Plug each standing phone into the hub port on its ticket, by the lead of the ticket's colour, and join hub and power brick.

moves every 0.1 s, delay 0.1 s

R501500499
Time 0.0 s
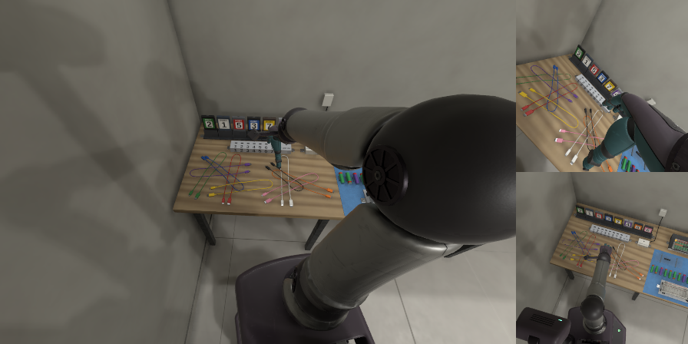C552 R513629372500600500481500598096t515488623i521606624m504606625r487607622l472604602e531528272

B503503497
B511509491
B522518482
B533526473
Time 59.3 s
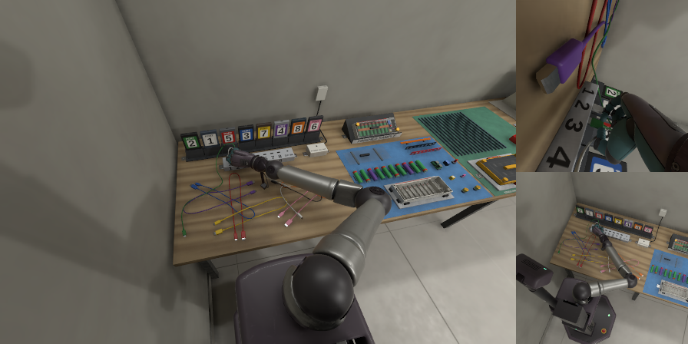C552 R473674414471531591404488474004t516533607i519559609m506545562r490544555l478542550e587640328

Rt504523485
R501500498i505476482l501500500
hold
hold
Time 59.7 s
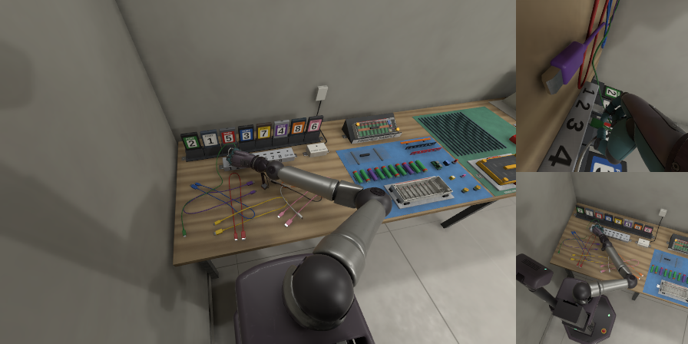C552 R474674414471531591404488474004t516533607i518559610m506545562r490544555l478542551e587640328

hold
hold
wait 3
Re500495502
hold
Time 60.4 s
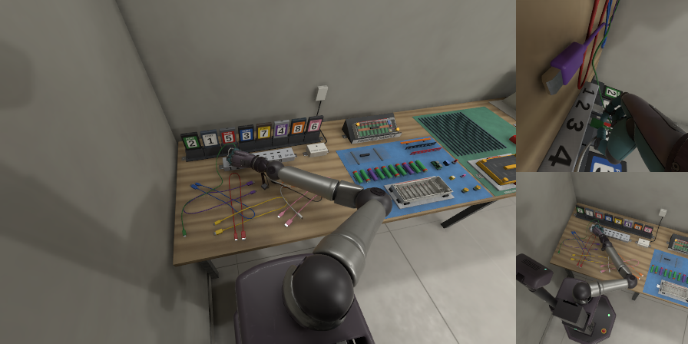C552 R474674414471531591404488474004t516533607i519559610m506545562r490544555l478542551e587640328

Re499486506
Re499478509
Re496467514
Re494456517
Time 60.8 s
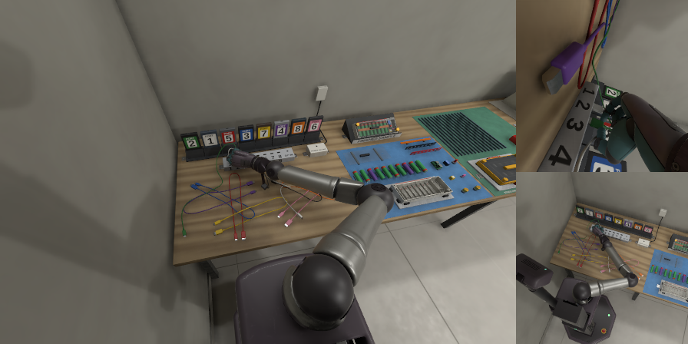C552 R474674414471531591404488474004t516533607i519559610m506545562r490544555l478542551e587637329

R500500499e489447520
Re484443521
hold
R500500500500499500500e477447518
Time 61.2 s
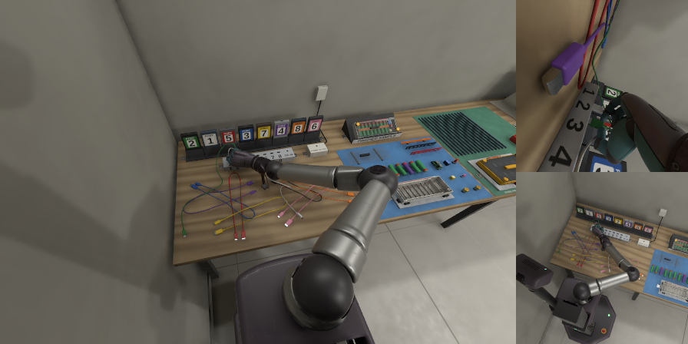C552 R474674414471531591404488474004t516533607i519559610m506545562r490544555l478542551e585622335

R501500500500497500500e478457515
R501501500500494500500e481464512
hold
R501502499500498500500
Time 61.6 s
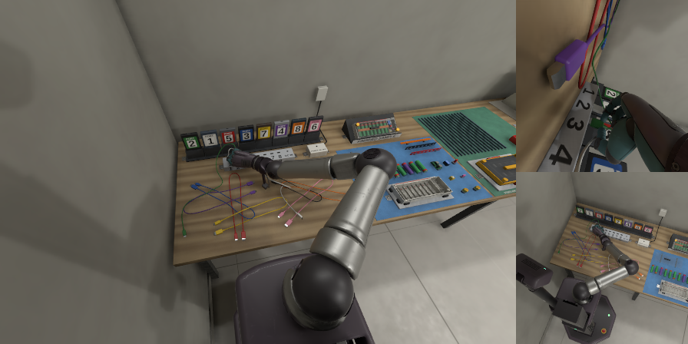C552 R474674414468531590405487471004t516533607i519559610m506545562r490544555l478542551e579609340

R500502499500504500500
R499502499500509500500
R499502498500511500500
R500503498500509499500e499505501
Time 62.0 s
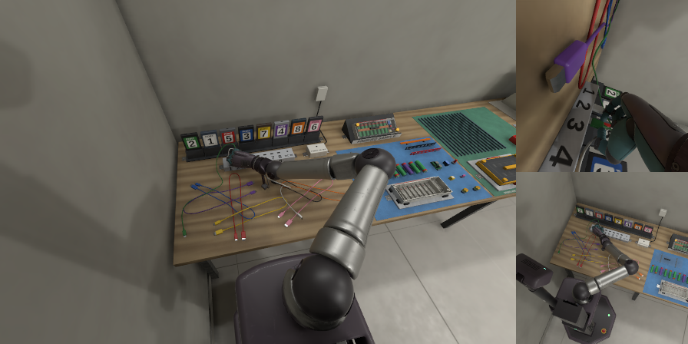C552 R474674414472531591404487474004t516534606i519559610m506545562r490544555l478542551e579609340

R500503498500502499500
R501503499500497499500
R501504500500495500500
R501505500500496500500e505512497
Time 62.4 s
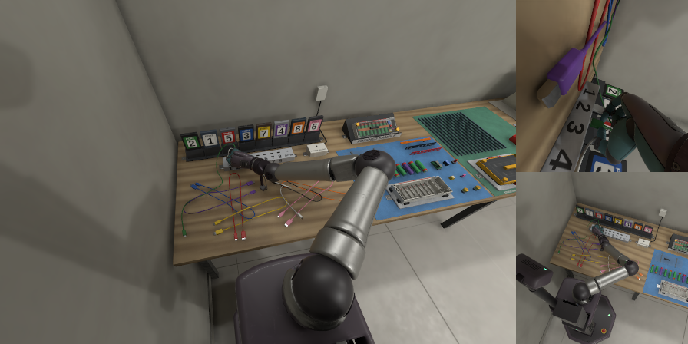C552 R474674414474531592403488477004t516534607i518559610m506545562r490544555l478542551e579610340

Re505509497
hold
hold
hold
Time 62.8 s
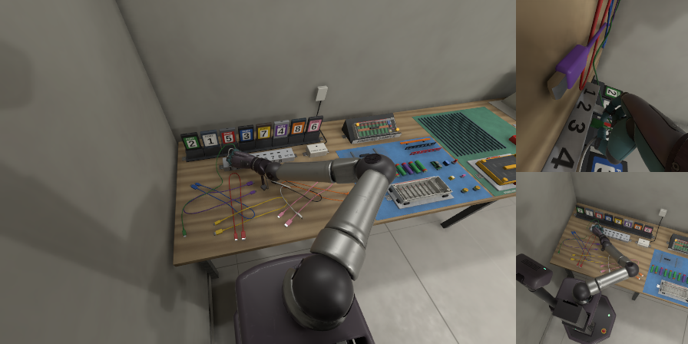C552 R474675414472530591404487475004t516534606i518559610m506545562r490544555l478542551e580613339

hold
R500505499
R500506499
R500508499
R500510499
R501511499
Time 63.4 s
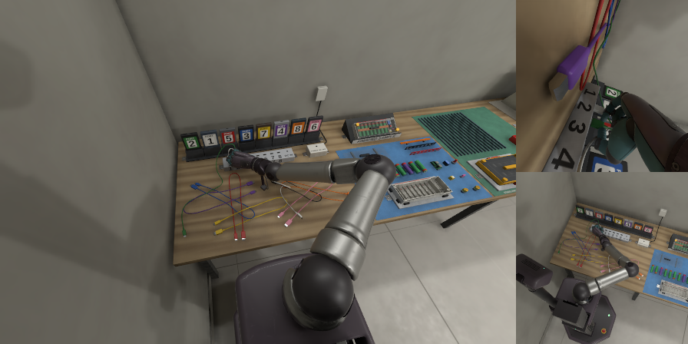C552 R473675414472530591404487475004t515534606i518560610m506545562r490544555l478542551e581614339

hold
R500507501
R501505501500500499500
hold
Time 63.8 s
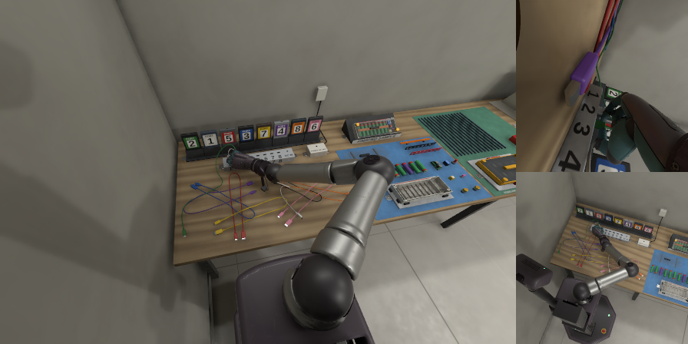C552 R473677414471531591404487474004t514534606i518560610m506545562r490544555l478542551e580615339

hold
hold
R501505501498500500500
R501506500497500502500
R501508500496500503500
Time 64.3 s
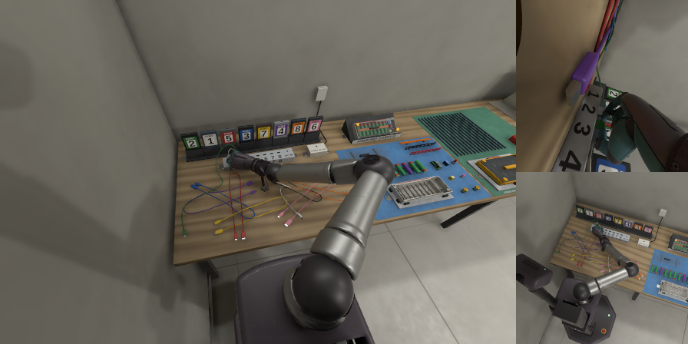C552 R473677414471531590404486474004t514534606i518560610m506545562r490544555l478542551e580615339

R501510500
R501512500497500502500
R501513500
R501514500
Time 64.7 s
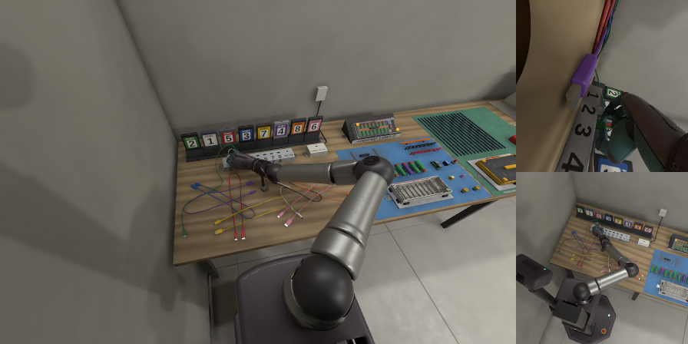C552 R473677414470532590405483474003t512534606i518560610m506545562r490544555l478542551e580616339

R501514500
hold
hold
hold
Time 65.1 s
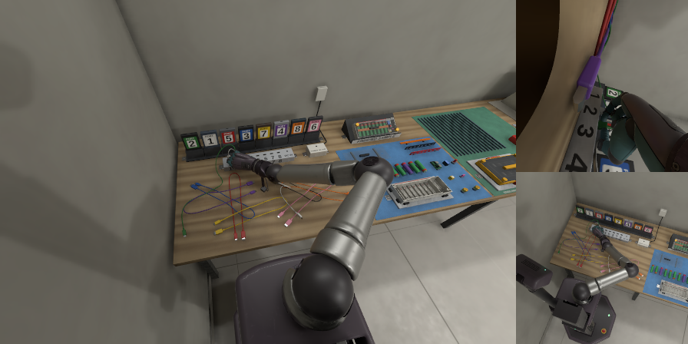C552 R474676408469532589405482474003t510535605i518560610m506545562r490544555l478542551e581614334

hold
R501509500t509519488i505477483m500499501r500499501l500499501
R501506500t508510495i502488491m500499505r500500503l501498502
R501503500t506498500i500501496m500499508r500498505l500499505
R501501500t506493502i500506498m500501508r500498506l501499505e500501500
R501497499t505491503i500506499e501501499
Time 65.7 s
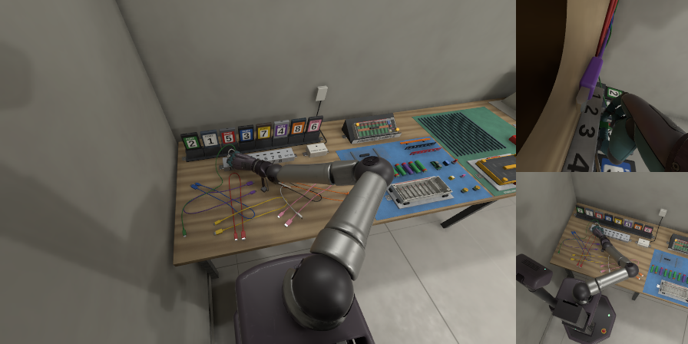C552 R474679414470534589405482474003t513535605i518561609m506544567r490543558l478540553e580616339

R502495496t504492502i499506500m500500502l500500502e504501497
R503493492t504494500m500499503r500500502l500500502
R504491488i500501500r500500502
R506484482i500499500r500500502
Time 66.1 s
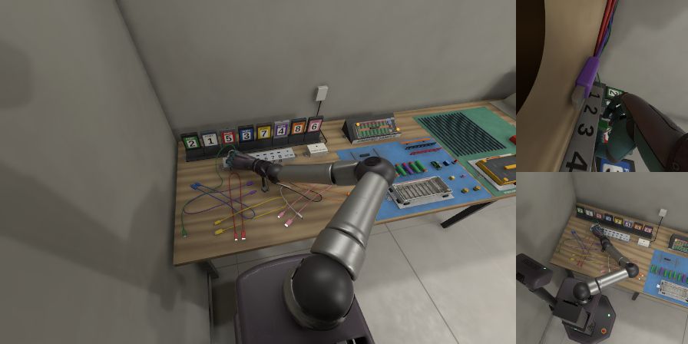C552 R474678413470534589405483475015t518527607i517568608m506544573r490541563l478540557e582616338

R508477478500501500500i500498500r500500502l500500501
R507471475499503500500t500501500
R504469475497505499500t498502500r500499501l501499501
R500472478494508498500t498503500
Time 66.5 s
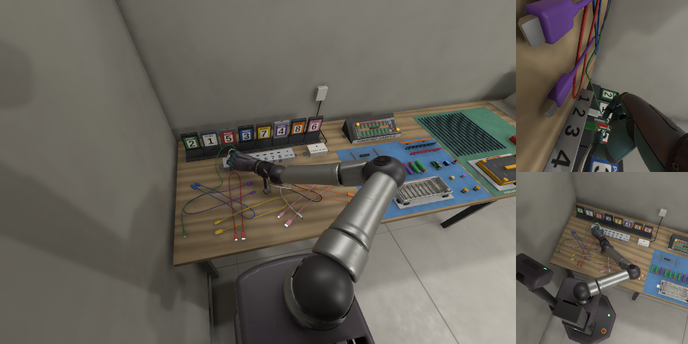C552 R476672407471534589405483476016t519525607i517567608m506544574r490541565l478540559e585611335

R496477481491512498500
R492482486488515497500
R490485489486518497500
R488487491485520497500
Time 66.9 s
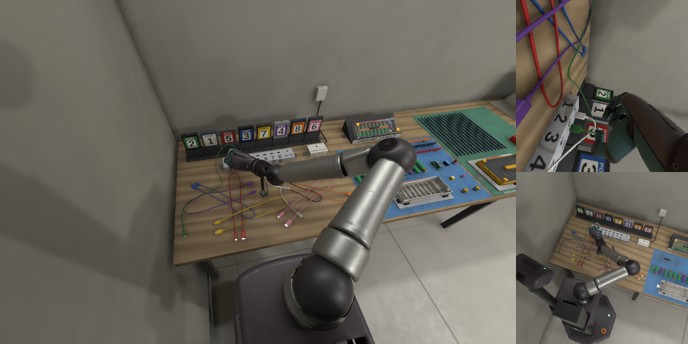C552 R476665401481542589402482487013t517527607i517566608m506544574r490540566l479539559e580592336

R487488491484521498500
R487489491484522499500e443450499
R486489491484521500500e446455495
R486490491484521501500e449461492
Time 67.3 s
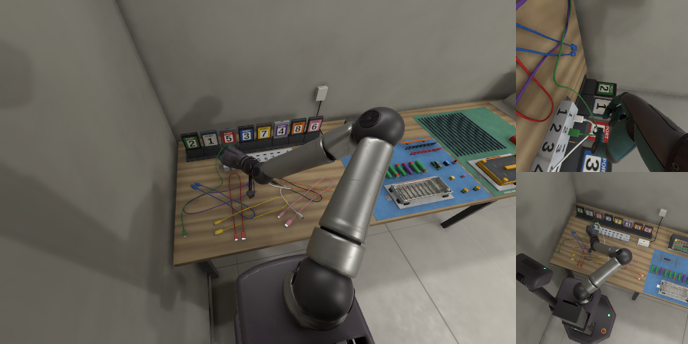C552 R472661398502558581402484514013t517528607i517566608m506544574r490540566l479539559e558570337

R485490490484521502500e451464490
R485491490485521503500
R484491490485521504500
R484492490485521505500
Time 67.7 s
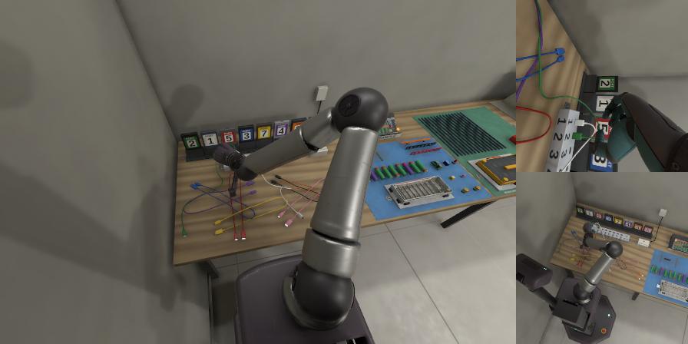C552 R468659395516569570407486535013t517528607i517566608m506544574r490540566l479539559e547561335

R484493489485521506500
R484493489485521507500
R484495489486521508500
R484496489487520509500e482498499
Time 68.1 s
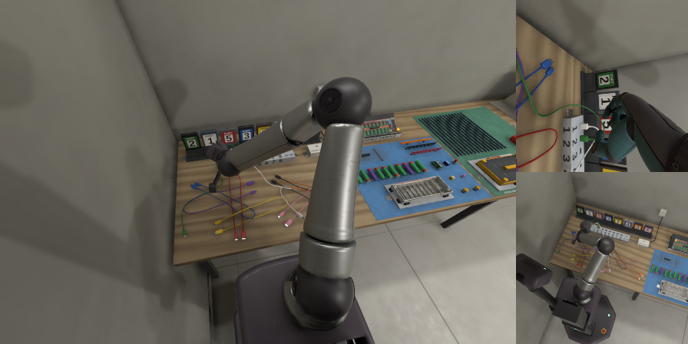C552 R464657392525581553418488556013t517528607i517566608m506544574r490540566l479539559e536555332

R484497489487520509500e486502502
R485498489487520510500
R485499489488520511500
R485500489489520511500
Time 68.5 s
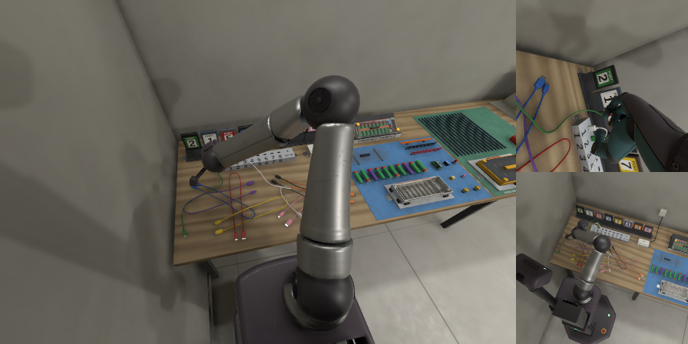C552 R459657388526590536434490574013t517528607i517566608m506544574r490540566l479539559e531555332

R485501489490520512500
R486502490491521512500
R487503490491521513500
R486505490492520514500
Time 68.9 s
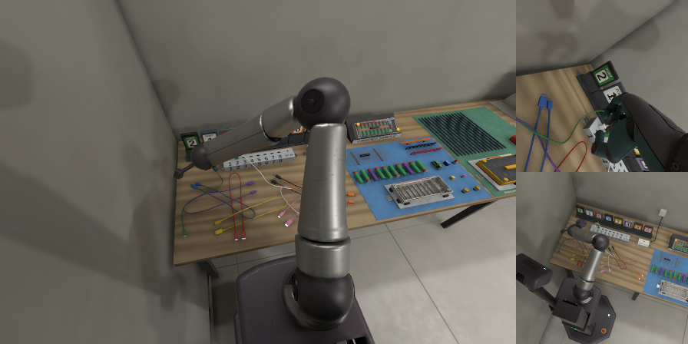C552 R453657385521596520453492588013t517528607i517566608m506544574r490540566l479539559e528556334

R487506490493520514500
R488508490494520515500
R488508490495520515500
R488510491495520515500
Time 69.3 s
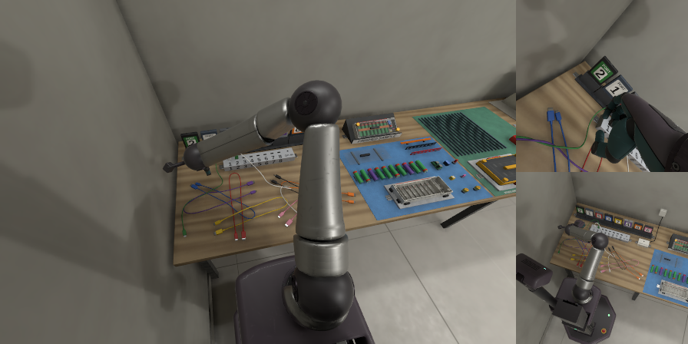C552 R448659381509599509474494596013t517528607i517566608m506544574r490540566l479539559e525559336

R489511491496521515500
R489513491497521516500e492514510
R490514491498520516500
R490516491499520516500
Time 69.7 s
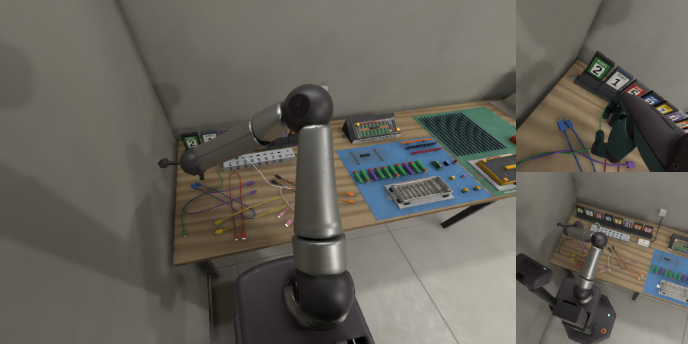C552 R444663379494600504498496600013t517528607i517566608m506544574r490540566l479539559e523562338

R491518492500520516500
R491520493501520516500
R492521493503520516500
R493523494503520516500
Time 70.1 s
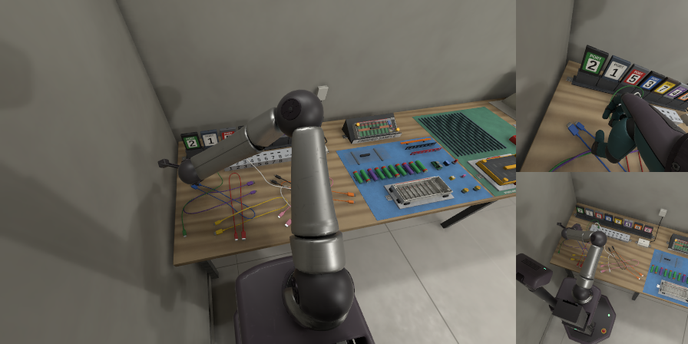C552 R440668376478597507520498598013t517528607i517566608m506544574r490540566l479539559e520567341

R493523494504520515500
R494523495504519514500
R495520495504517512500
R497516497503513510500
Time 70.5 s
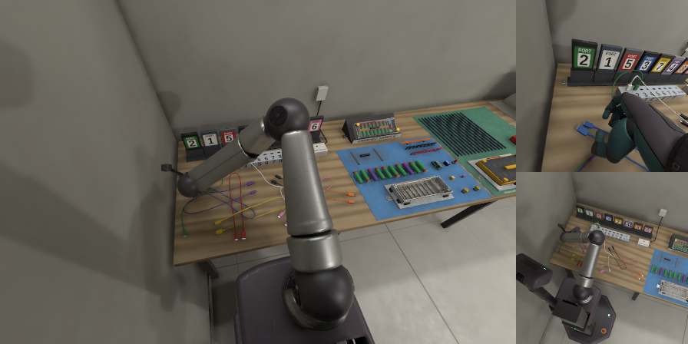C552 R437676375465592517540499592013t517528607i517566608m506544574r490540566l479539559e514574344

R497511497503509507500
hold
R500503499501503502500
hold
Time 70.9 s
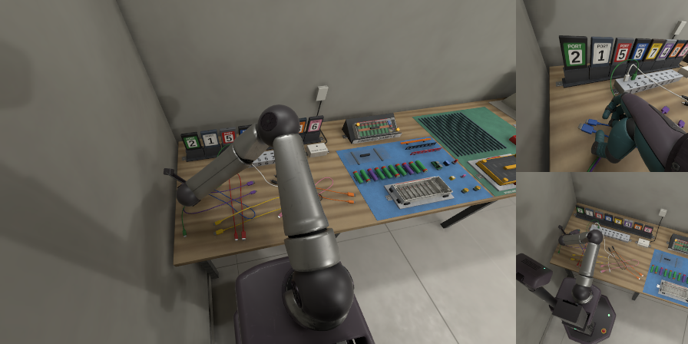C552 R435680375459588524551500586013t517528607i517566608m506544574r490540566l479539559e510579346

hold
R501499499
hold
R500499500500499500500
R497501502500497500500
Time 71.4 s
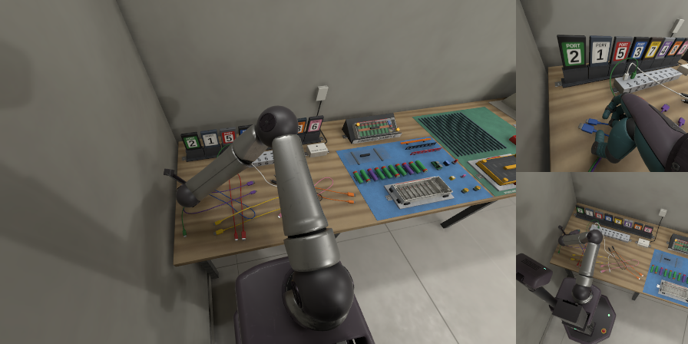C552 R435680375459588525552500585013t517528607i517566608m506544574r490540566l479539559e510579346

R492504505500493500500
R485508509500488500500e501511505
R479511512500484499500
R477514514500482499500
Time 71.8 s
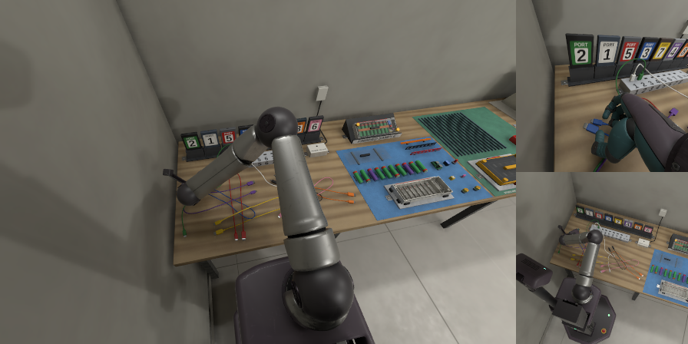C552 R432682377457588521545500589013t517528607i517566608m506544574r490540566l479539559e510580347

R478515513500483499500
R484515509500488500500
R491515504500493500500
R497512501
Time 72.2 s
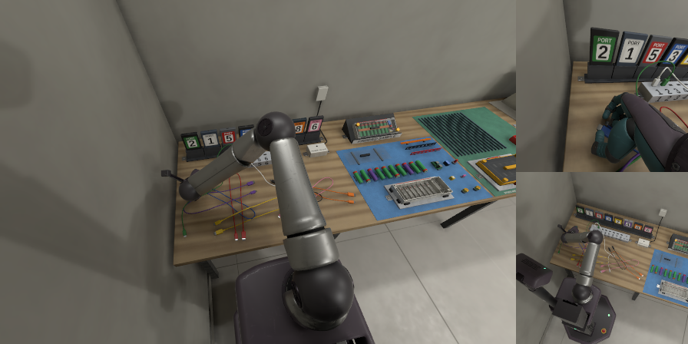C552 R425687380456589514530500595013t517528607i517566608m506544574r490540566l479539559e510585348

R501509500500501500500
R505505497500506501500
R510502494500511501500
R514502491500516501500
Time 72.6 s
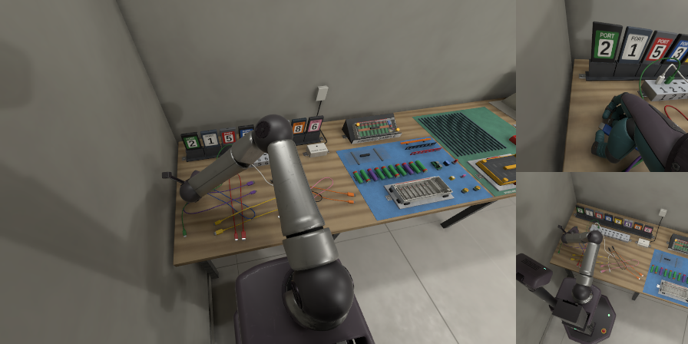C552 R425690380456588515531500595013t517528607i517566608m506544574r490540566l479539559e508587349

R515500490500519500500
R514499491500518500500
R512499492500515500500
hold
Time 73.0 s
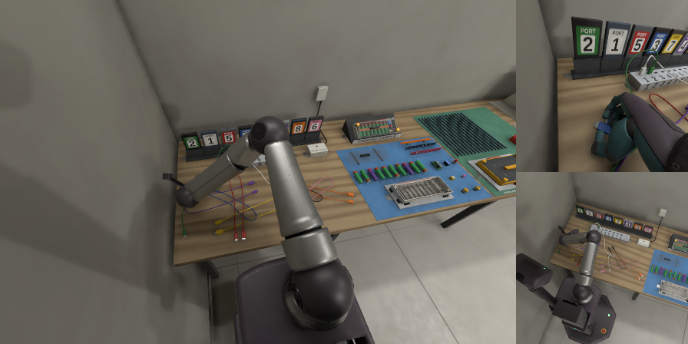C552 R430690378459588522548500588012t518528606i517567608m506544574r490540566l479539559e506588348

hold
hold
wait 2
R501497499
R502495499
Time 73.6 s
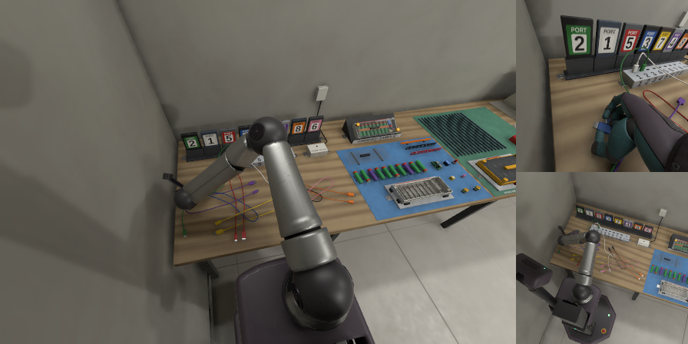C552 R431690377460588525553500585013t518528607i517567608m506544574r490540566l479539559e505588348

R505493497
R508494494e507497501
R509497493
R508501493
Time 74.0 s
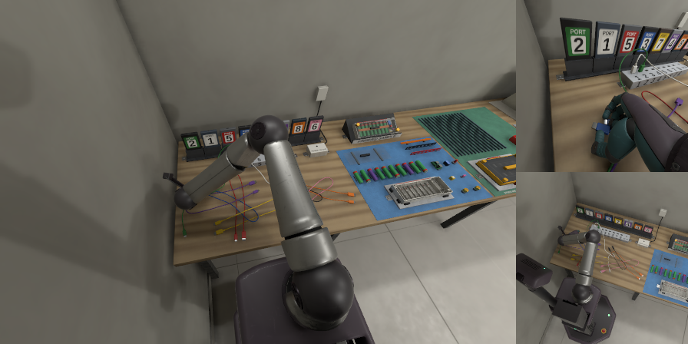C552 R432689376460588525553500585013t517528607i517567608m506544574r490540566l479539559e506587348

R506504495
R503506496
R502504498
hold
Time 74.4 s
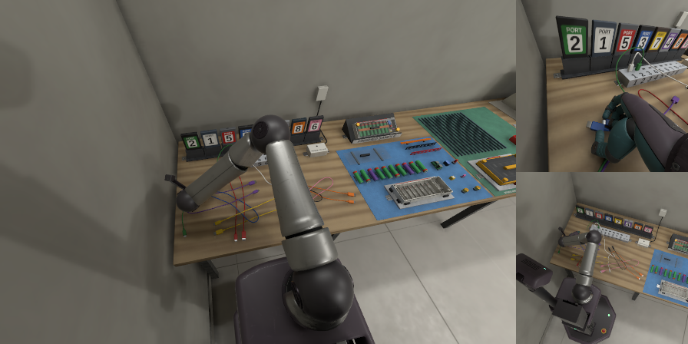C552 R434689375460588525553500585013t517528607i517567608m506544574r490540566l479539559e507587348

hold
R501501498
hold
R500501496i500499500
hold
R500501496
Ri500498500
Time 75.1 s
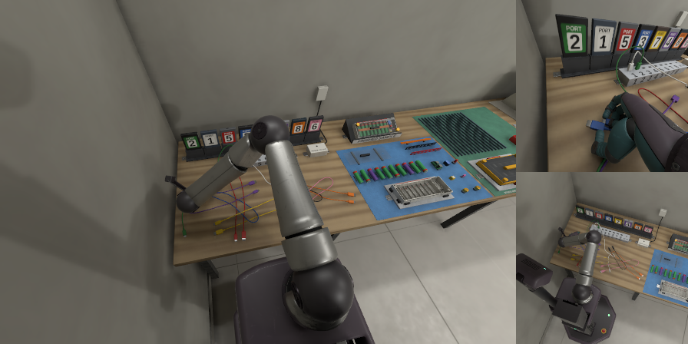C552 R434690374460588525553500585013t518528606i517567608m506544574r490540566l479539559e506588348

Rt499499500r500501501
hold
hold
hold
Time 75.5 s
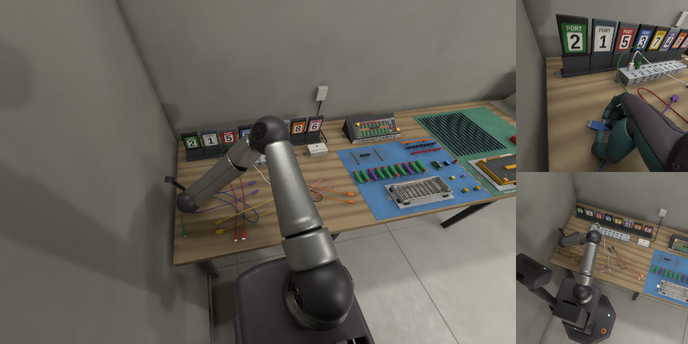C552 R433690374460588525553500585013t517527606i517567608m506544574r490540566l479539559e506587348

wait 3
Rr500500499
hold
Rt500500501
Rt500504500i501496499
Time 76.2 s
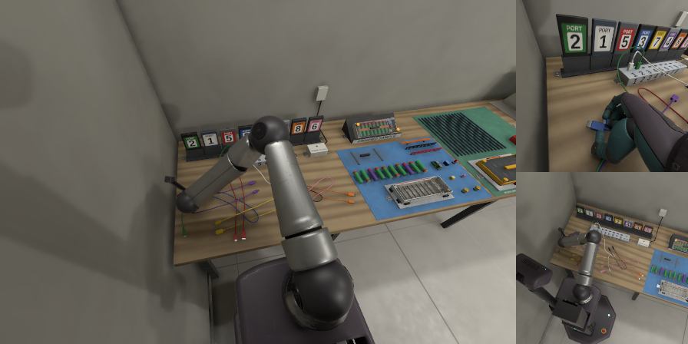C552 R433690374460588525553500585013t517527606i517566608m506544574r490541566l479539559e506587348

Rt501512496i502488495m500500497r500500498l500500498
Rt502520491i504481490r500500497
R501501499t502523489i504479488m500500497r500500497l501500497
Rt502519491i502485493m500500497r500500497
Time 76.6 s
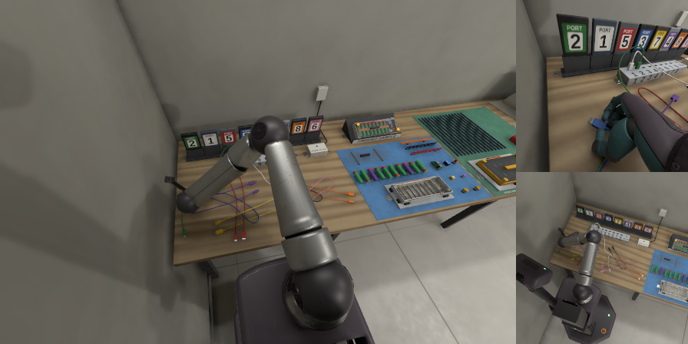C552 R433690374460588525553500585005t518532605i520560605m506544572r490541564l479539558e506588348

R501501499t503519490i501485492m500500497r500500497l501501497
R502503499t503521488i503483491m500500497r500500497
R502503499t503522486i504482489m500500497r500500497l500500498
Ri504481489m500500497l500500498
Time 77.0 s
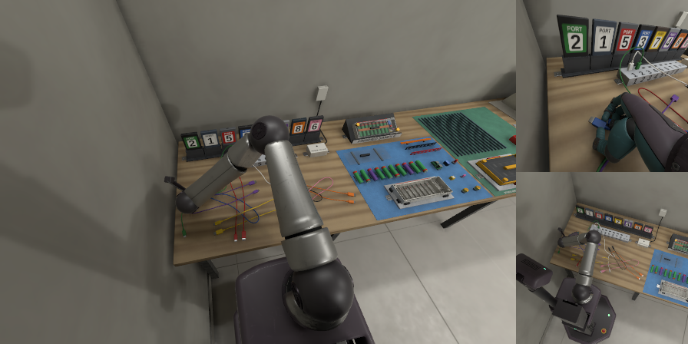C552 R433690374460588525553500585004t518533607i518560606m506544568r490541561l479540555e506587348

Rm500500497r500501497l500500498
hold
Rt503522486m500501498l500501499
Rm500501498r499501498l500501499
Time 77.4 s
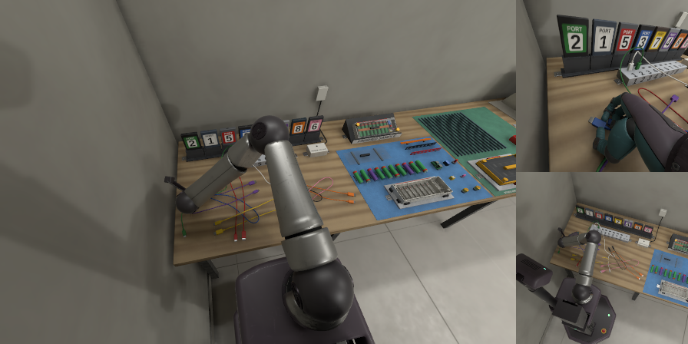C552 R433690374460588525553500585004t518533607i519560606m506544565r490541558l479540552e506587348

hold
hold
R501500499t502520487i503482490m500500501r500501500
Rt501511494i502491496m500499505r500499504l500500502
Rt500500499i499502500m500498508l501499505
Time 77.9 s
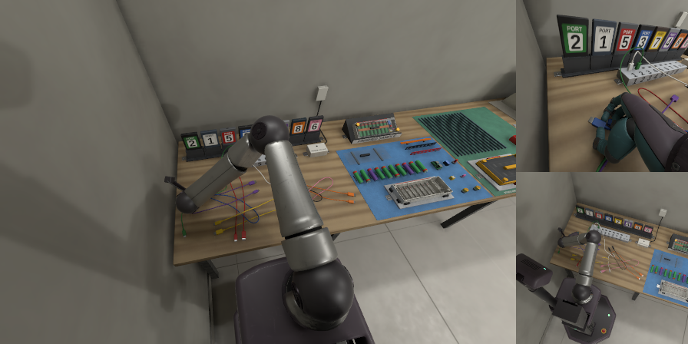C552 R433690374460588525553500585004t518533607i519560607m506545563r490542557l478541551e506587348

R501499500500501500500t500495501i499506501m500500506r500498507l500499504
R502499499500502500500t499494501i498506501m500500506l500499503
R502500499500504500500t499494502i498506502m500500504r500499505l500499503
R503500499500507501500t500498499r500500502l501500504
